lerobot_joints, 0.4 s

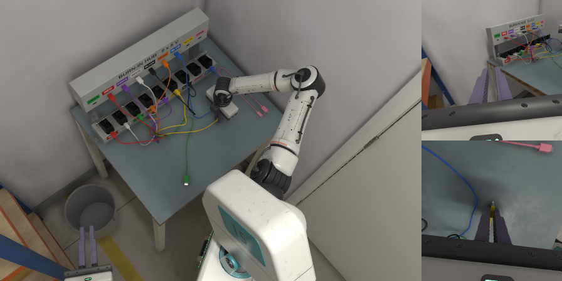R joints 27 101 -65 104 -92 54 126, 266 -563 799, -3 -6 -100, -88 47 0, 8. L joints 42 57 -70 113 139 -4 97, 496 43 965, 51 -84 -17, -86 -51 -4, 16. Torso joints 375. Base. Camera 185 185 2254, 5 -40 -91, -93 -35 10
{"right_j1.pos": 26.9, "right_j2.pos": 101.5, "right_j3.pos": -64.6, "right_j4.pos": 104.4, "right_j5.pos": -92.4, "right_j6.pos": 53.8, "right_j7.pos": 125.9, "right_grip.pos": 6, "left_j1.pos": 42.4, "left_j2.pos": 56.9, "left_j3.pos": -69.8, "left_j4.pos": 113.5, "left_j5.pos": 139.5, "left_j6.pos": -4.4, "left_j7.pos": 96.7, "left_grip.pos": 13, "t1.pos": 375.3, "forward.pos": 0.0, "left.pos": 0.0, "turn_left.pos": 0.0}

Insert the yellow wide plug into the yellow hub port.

{"right_j1.pos": 29.9, "right_j2.pos": 108.6, "right_j3.pos": -59.6, "right_j4.pos": 109.2, "right_j5.pos": -86.3, "right_j6.pos": 60.6, "right_j7.pos": 120.1, "right_grip.pos": 0, "left_j1.pos": 42.3, "left_j2.pos": 56.9, "left_j3.pos": -69.7, "left_j4.pos": 113.5, "left_j5.pos": 139.5, "left_j6.pos": -4.4, "left_j7.pos": 96.7, "left_grip.pos": 13, "t1.pos": 375.3, "forward.pos": 0.0, "left.pos": 0.0, "turn_left.pos": 0.0}
